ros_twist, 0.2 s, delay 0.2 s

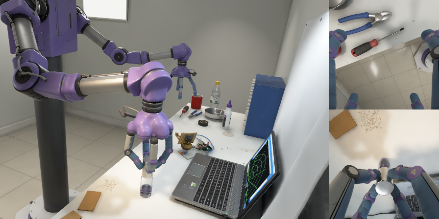R 582 -600 870, 1 0 -100, 97 22 1, 30, tips 0 -24 178, 25 -1 178, 1 25 178, -24 0 178. L 736 259 893, 0 0 -100, 0 -100 0, 195, tips 0 110 179, 110 0 179, 0 -110 179, -110 0 179. Camera 592 -1235 1270, 4 95 -32, 100 -1 9

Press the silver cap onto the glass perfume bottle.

right_twist: {linear: {x: 0.001, y: 0.000, z: 0.047}, angular: {x: 0.00, y: 0.00, z: 0.00}}
right_gripper: {position: 0.015}
right_thumb: {thumb_x: 0.000, thumb_y: 0.000, thumb_z: 0.000}
right_index: {index_x: 0.000, index_y: 0.000, index_z: 0.000}
right_middle: {middle_x: 0.000, middle_y: 0.000, middle_z: 0.000}
right_ring: {ring_x: 0.000, ring_y: 0.000, ring_z: 0.000}
left_twist: {linear: {x: 0.000, y: 0.000, z: 0.000}, angular: {x: 0.00, y: 0.00, z: 0.00}}
left_gripper: {position: 0.195}
left_thumb: {thumb_x: 0.000, thumb_y: 0.000, thumb_z: 0.000}
left_index: {index_x: 0.000, index_y: 0.000, index_z: 0.000}
left_middle: {middle_x: 0.000, middle_y: 0.000, middle_z: 0.000}
left_ring: {ring_x: 0.000, ring_y: 0.000, ring_z: 0.000}
